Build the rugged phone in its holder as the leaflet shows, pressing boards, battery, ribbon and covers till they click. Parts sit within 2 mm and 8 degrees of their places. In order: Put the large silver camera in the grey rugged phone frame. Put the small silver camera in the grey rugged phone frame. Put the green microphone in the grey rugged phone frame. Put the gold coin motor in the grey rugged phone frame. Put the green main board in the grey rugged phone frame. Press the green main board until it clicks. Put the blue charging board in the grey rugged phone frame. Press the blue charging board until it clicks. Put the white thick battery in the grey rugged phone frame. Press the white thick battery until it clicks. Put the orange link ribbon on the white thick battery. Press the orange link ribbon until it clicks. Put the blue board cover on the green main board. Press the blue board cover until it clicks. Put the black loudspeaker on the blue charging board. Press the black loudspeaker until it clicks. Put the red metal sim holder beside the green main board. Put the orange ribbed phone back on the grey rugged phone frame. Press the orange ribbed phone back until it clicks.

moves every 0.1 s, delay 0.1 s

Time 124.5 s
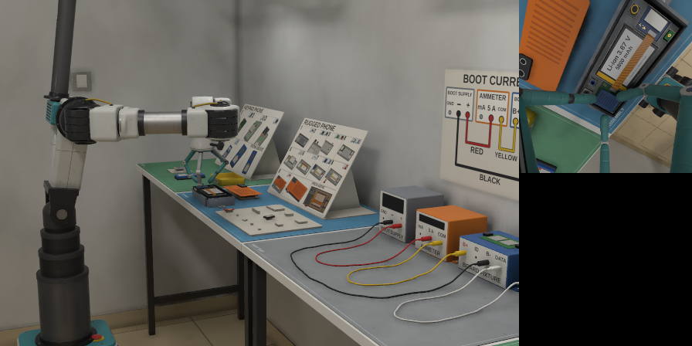C511 R454624812499600508409503460038t500476667i523513667m478511668e473553719

hold
hold
Rt500504501i495498500m505498500
hold
R499500501499500499500t500505500m504498500
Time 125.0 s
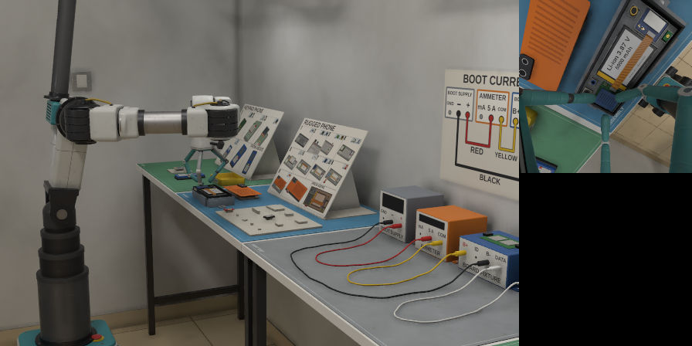C511 R454623812499600508409503460033t500477668i520511667m480512668e473553719

R498500501498500499500t500505500i496498500m504497500
R498500501497500500500t500505500i496498500m504497500
R498499500497500500500t500505500i496498500m504497500
R499500500497500500500t500505500i496497500m504498500
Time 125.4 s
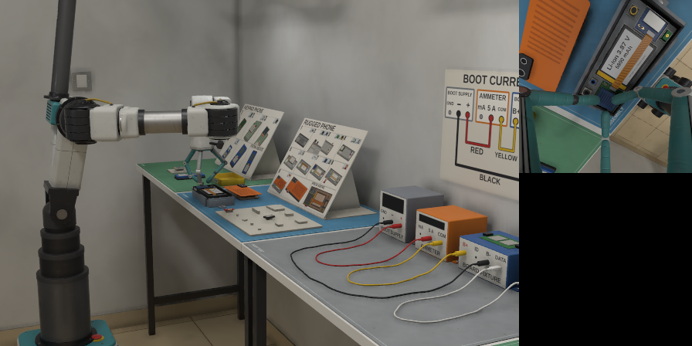C511 R454624812500600506409502460021t500484668i515509667m485508667e473553721

R498501500497500499500t500505500i496497500m504498500
R498501501497500499500t500505500i496497500m504498500
R498502501497500500500t500505500i496498500m504498500
R498502500498500500500t500505500i496498500m504498500
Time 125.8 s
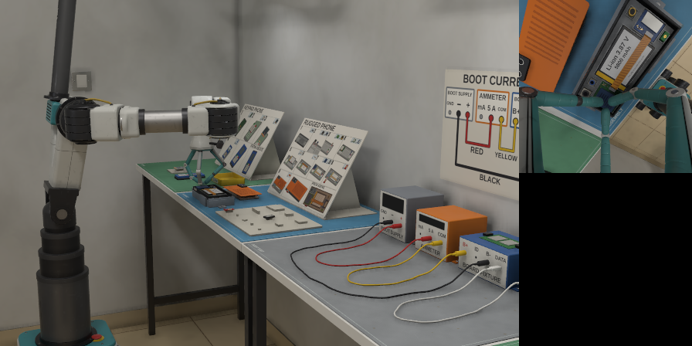C511 R453624811500600502409501459009t500490668i510505667m490506667e473552723

R498504500t500505500i496498500m504498500
R499506500t500505500i496498500m504497500e500500501
R499509500i496498500m504497500
R499510500t500501499i499499499m501499499
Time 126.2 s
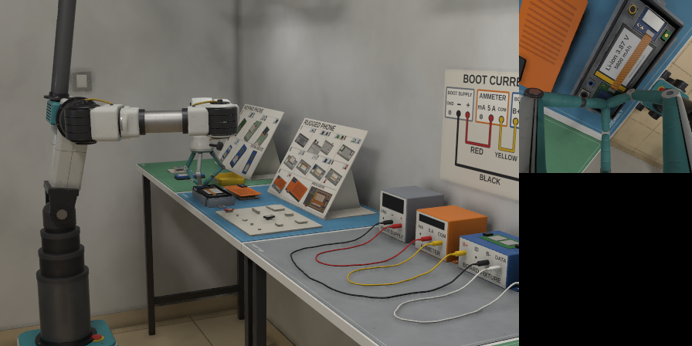C511 R453626811500600501409500459000t500495668i506504668m494504668e473553724

R498510500t500505497i494496496m506496496
R498511500499500500500t500513492i485491489m515491489
R498511500t500520486i476486482m524486482
R498510500t500521485i474485480m526485480
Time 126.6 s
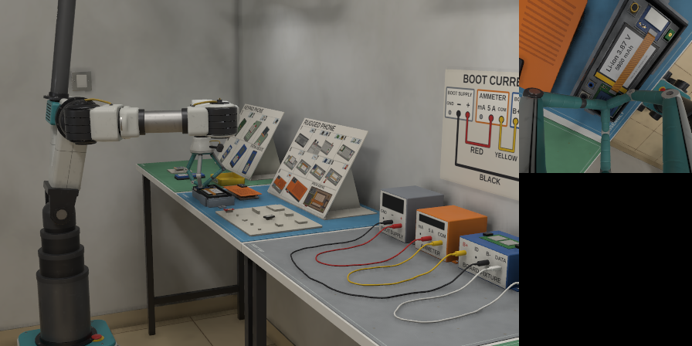C511 R454628811500600501409501460000t500497665i505504665m495503665e473553724

Ri475485482m525486482
R497504500
R497499500
R497490500
R497482500
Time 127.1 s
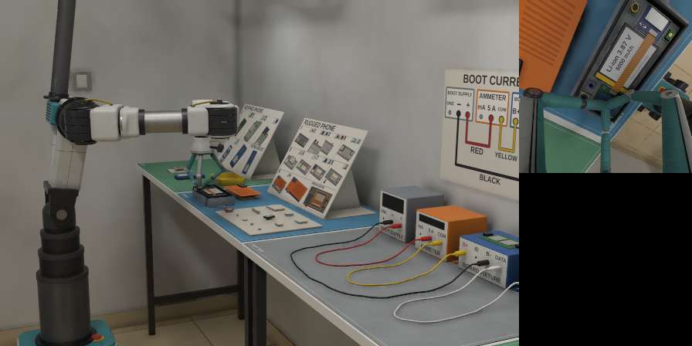C511 R454628811500600500409500460000t500498664i504504664m495503664e473553725

R498476500
R499479500
R499486500
hold
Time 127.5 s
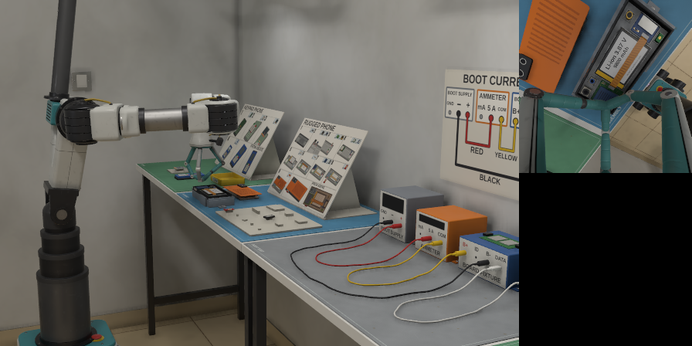C511 R453621811500600500409500459000t500498664i504504665m495503665e473550724

hold
hold
R501499497t500518488i478486485m522487485
R505499493500499500500t500509492i486491490m514492490
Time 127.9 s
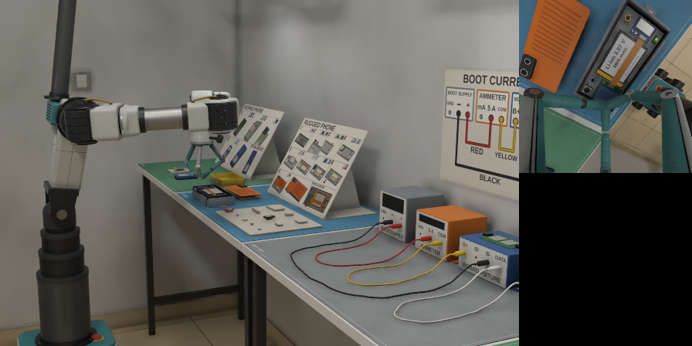C511 R453620811500600500409500459000t500498664i504504665m495503665e473549724

R511499484t500494499i502501499m499501499
R517499476500498500500t500482502i513508502m488508502
R524499466500497500500t500482503i515509503m486510503
R530499457500497500500t500488503i511507503m489507503
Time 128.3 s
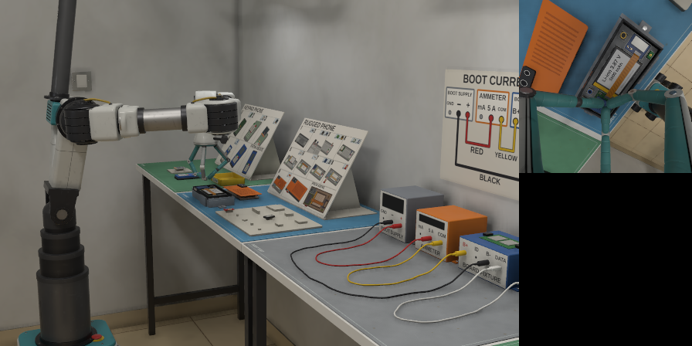C511 R458620805500600500409500458014t500486665i511507666m489507666e473549719

R537500447500496500500i504502501
R543499439500496499500
R546499435499495499500t500501500i500499500e487501435
R547499433499495500500m500499500e483500437
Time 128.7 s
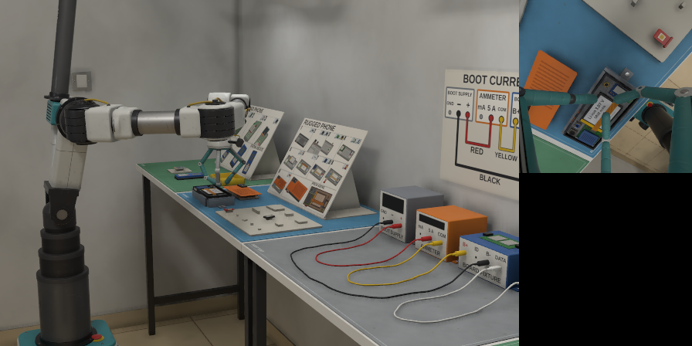C511 R472620785500600501412501453030t500479667i518511667m482511668e472550698

R548499433499495500500e481501443
R548499433500495500500i499499500m501499500e479502447
R548499433499495500500
R546499435499495500500
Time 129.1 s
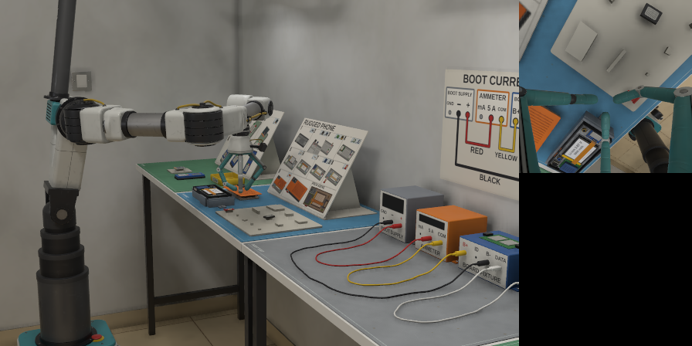C511 R490620760500600501415500448028t500479667i517510667m483510668e465551677

R542501441499496499500
R537504448500496499500
R530512458500497499500
R524519466
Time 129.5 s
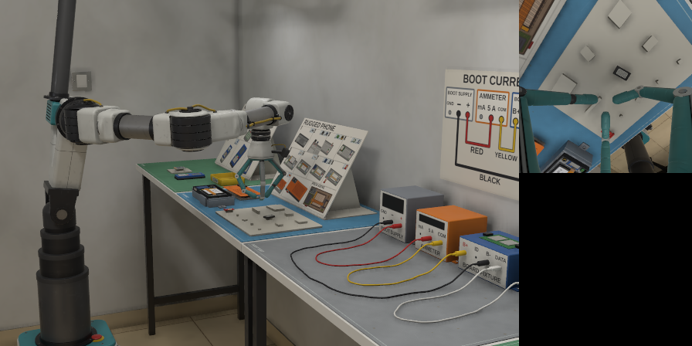C511 R505621739500600501418500443027t500479667i517510667m483510668e458552664

R516522477499498499500
R510518485
R504510493
hold
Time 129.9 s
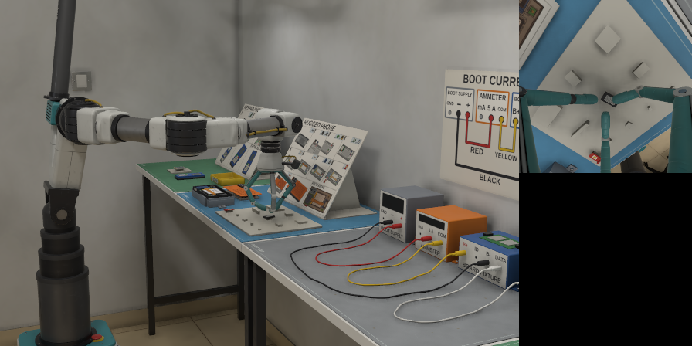C511 R511629730500600500419500441027t500479667i517510667m483510668e456554660

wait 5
R499498501
hold
hold
R498502501
R498506501
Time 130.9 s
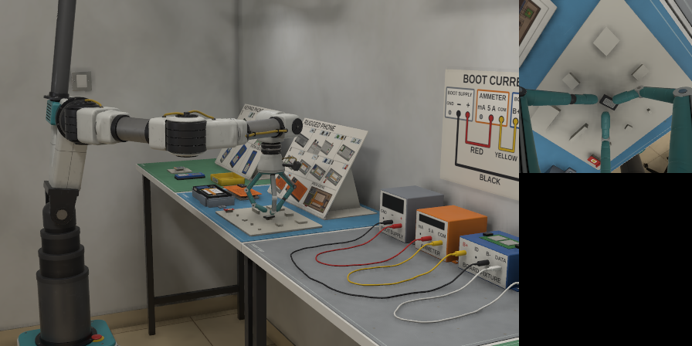C511 R512629730500600500419500441027t500479667i517510667m483510668e456555660

R498508501
R498506501
R498503500
hold
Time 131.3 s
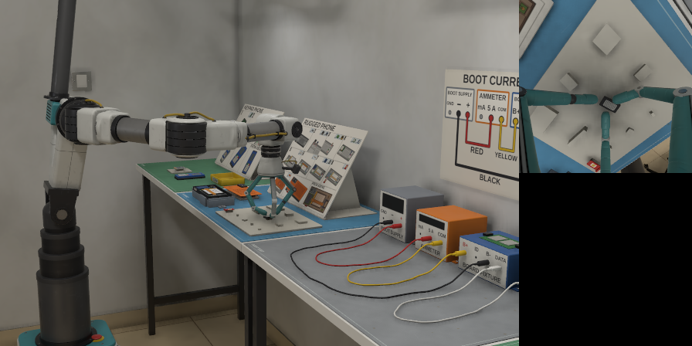C511 R511632730500600500419500441027t500479667i517510667m483510668e456556660

hold
hold
Rt500502501i498499500m503498500
Rt500504501i496497500m504497500
Rt500505500m504497500
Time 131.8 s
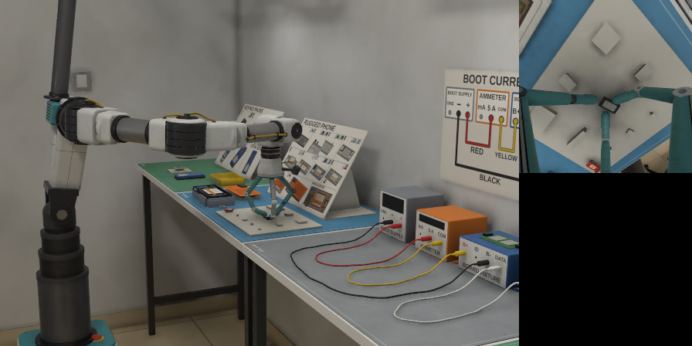C511 R511632730500600500419500441025t500481668i516509667m484509668e455556660

Rt500505500i496498500m505497500
Rt500505500i500501500m501500500
R499499501t500505500
Rt500501500i498500499m502500499
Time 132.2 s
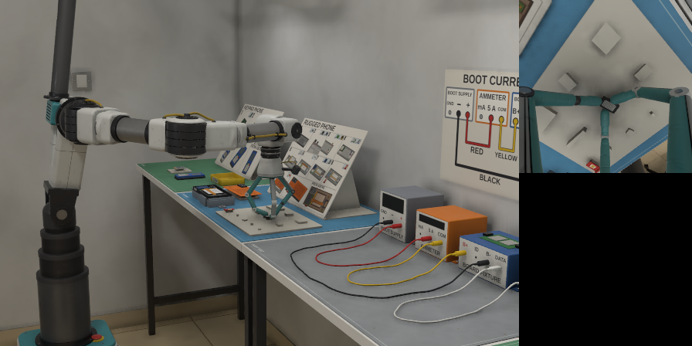C511 R511632730500600500419500441017t500487668i515508668m486507668e455556660

Rt500501498i495497497m505497497
Rt500502497i493495496m507496496
R498496500500500501500i493496497
R498493500
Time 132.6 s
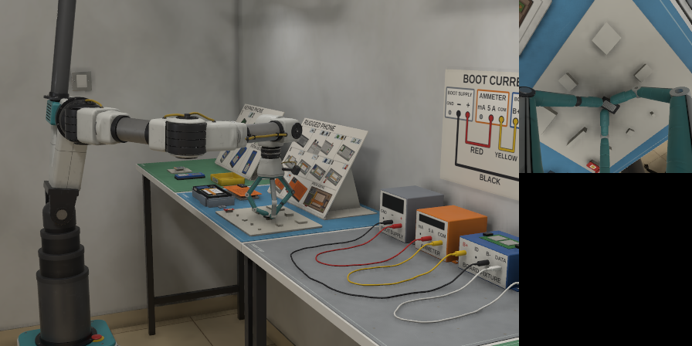C511 R511632730500600500419500441015t500489666i515507667m487506668e456556660

R499488501i493498497
R499485501
R499484501e501493501
R499486500
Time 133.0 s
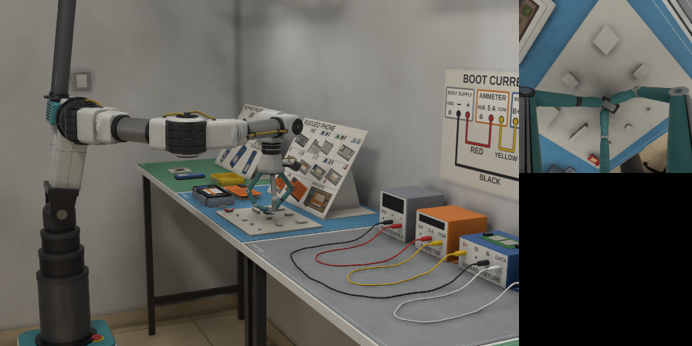C511 R511629730499600500419500441015t500489666i515507668m487506668e456555660

R498490500
hold
hold
R499499501
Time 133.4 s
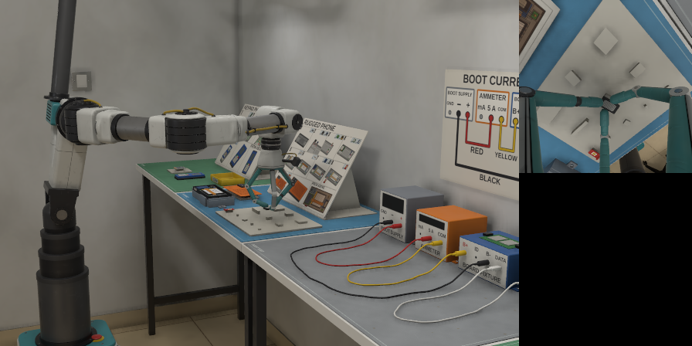C511 R511626730499600500419500441015t500489666i515507668m487506668e456553660

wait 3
R496492505500501500500
R491487510
R483485519499502500500
R476487528499503499500
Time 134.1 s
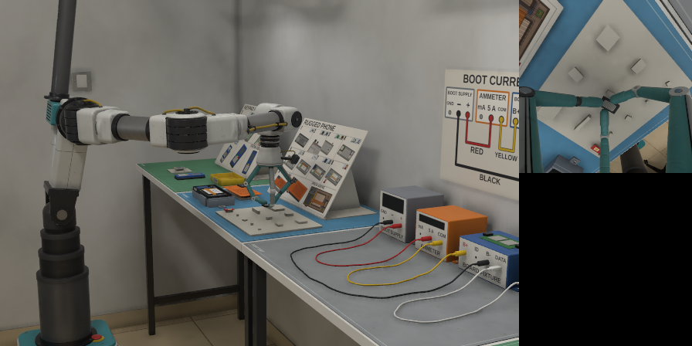C511 R510624732499600500418500442015t500489666i515507668m487506668e456553661

R467492540499505499500
R460495548499506498500
R454498554498506498500t500502500
R452498557498507498500e518496533
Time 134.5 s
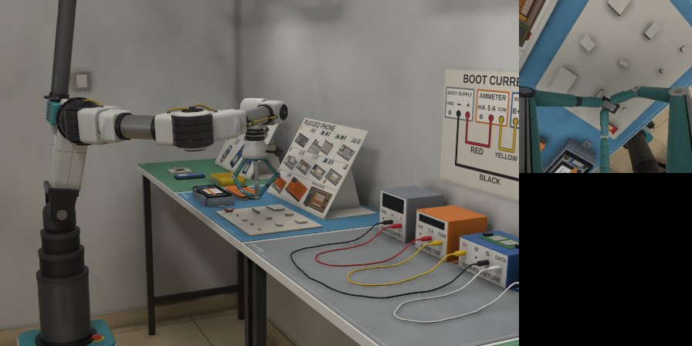C511 R498621747501600499415500447015t500489666i515507668m487506668e459552666

R451499558498507498500m506498497e519495539
R452498557499507498500e518496542
R455499552499506499500e516498543
R460500546499506499500
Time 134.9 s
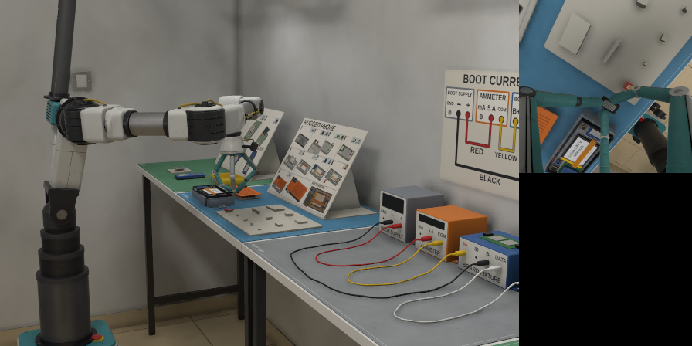C511 R481621767504600496411502455015t500489666i515507668m487506668e466550680

R468503537
R476506527500503499500
R485509516
R492510508
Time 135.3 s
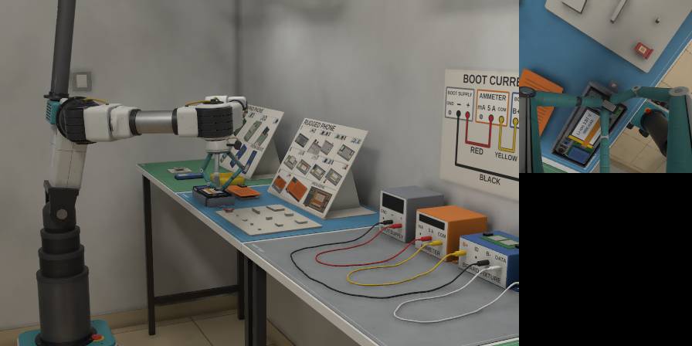C511 R471623780505600495409503459015t500489666i515507668m487506668e471550694

R497507503
hold
hold
hold
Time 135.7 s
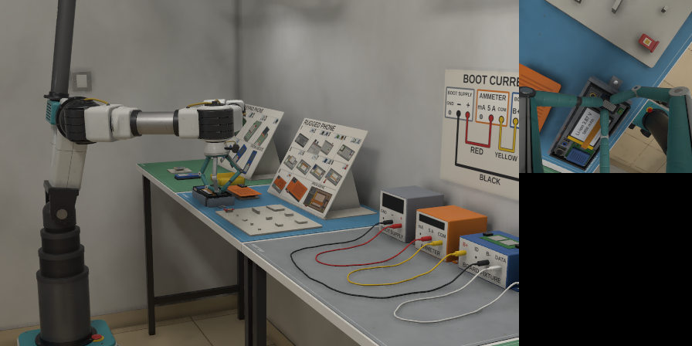C511 R470625781505600495409503460015t500489666i515507668m487506668e471551696

R499501501
R498502501500501499500
R498503500
R498503500
hold
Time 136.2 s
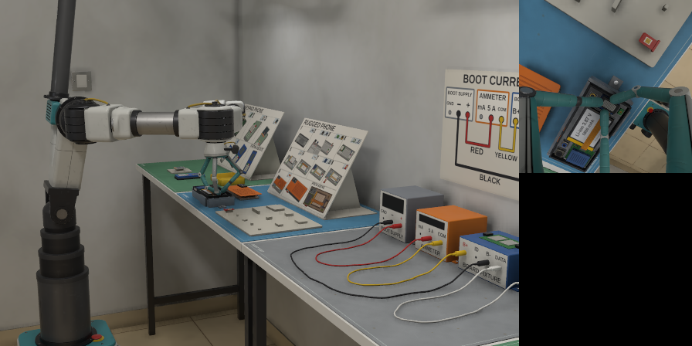C511 R470626781506600495408503460015t500489666i515507668m487506668e471552696

hold
Rt500502498m506499498
hold
hold
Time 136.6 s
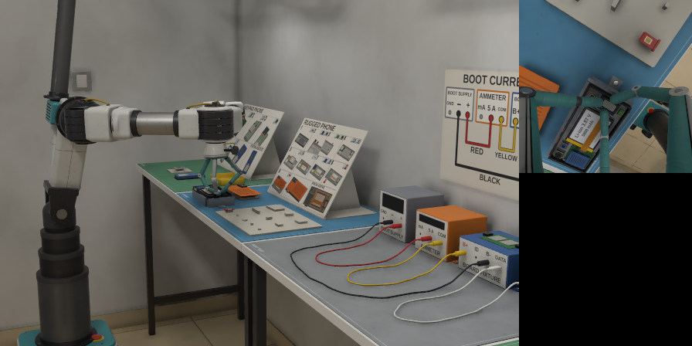C511 R470627781506600495408504460015t500489666i515507668m487506667e471552696

Rt500501499i496499498m503499499
Rt500500501i499500500m500499500
Rt500499501i501500500m499500500
Rt500498501i502501500m498501500
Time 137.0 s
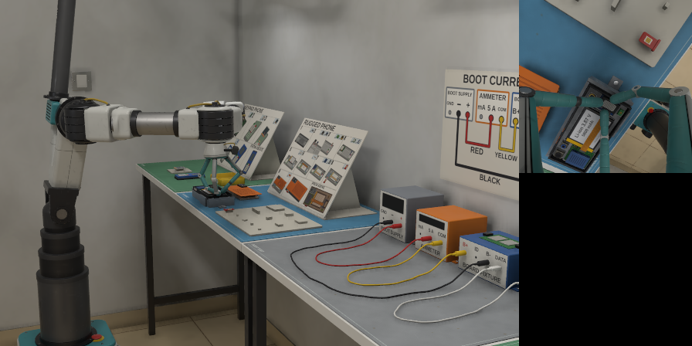C511 R470627781506600495408503460015t500489666i515507668m486506667e471552696

Rt500497500i503502500m497502500
hold
hold
Rm498501501
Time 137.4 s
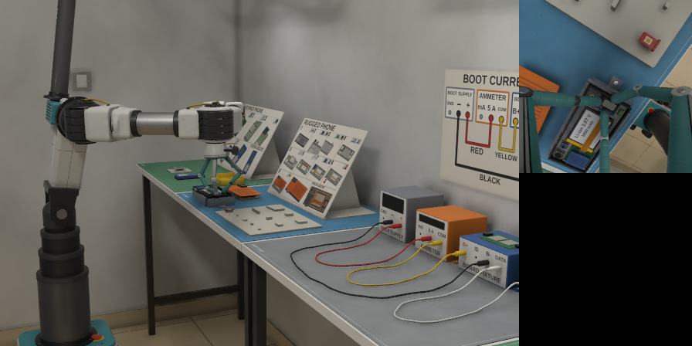C511 R470627781506600495408503460020t500486667i517508667m485507667e471552696

R499497501i501501501
R499494501i502501501
R499491501i501500500m499501501
R499489500t500498500i498499499m501500500
R499491500t500498501m502501500
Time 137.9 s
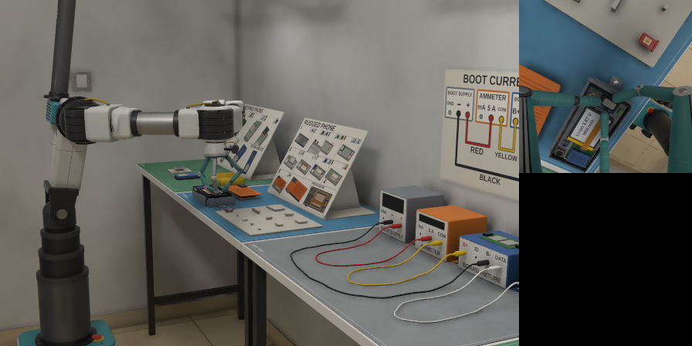C511 R470625781506600495408504460023t500486667i519509668m483508668e471551696

R499494500t500498501i497500500
hold
Rt500499500
hold
